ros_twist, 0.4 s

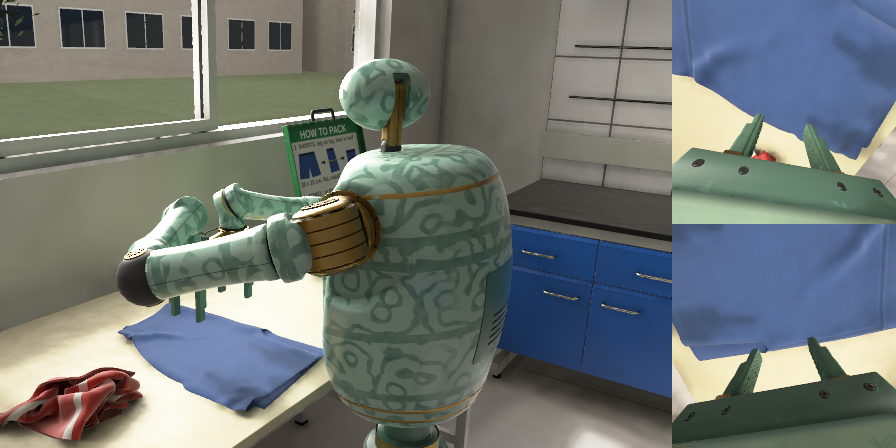R 477 -90 119, -1 0 -100, 100 0 -1, 64. L 480 76 121, 0 0 -100, -100 1 0, 56. Base. Camera -371 1091 684, 43 -86 -27, -89 -45 3

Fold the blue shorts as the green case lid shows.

right_twist: {linear: {x: 0.000, y: -0.003, z: -0.146}, angular: {x: 0.00, y: 0.01, z: -0.01}}
right_gripper: {position: 0.058}
left_twist: {linear: {x: 0.000, y: -0.002, z: -0.145}, angular: {x: 0.01, y: 0.00, z: 0.00}}
left_gripper: {position: 0.059}
cmd_vel: {linear: {x: 0.000, y: 0.000}, angular: {z: 0.000}}
